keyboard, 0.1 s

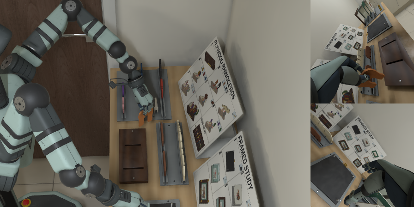R -63 1263 658, 0 100 0, 100 0 7, 81, tips 13 -10 103, 18 89 104, 3 90 105, -11 90 102. L -30 1385 1142, 5 100 -2, -61 4 79, 0, tips 13 -33 105, 13 -48 106, 5 -37 58, -8 -35 51. Base. Camera 1522, 1 76 65, 100 -1 0

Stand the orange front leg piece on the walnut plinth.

L> a7 f3 s9 e4
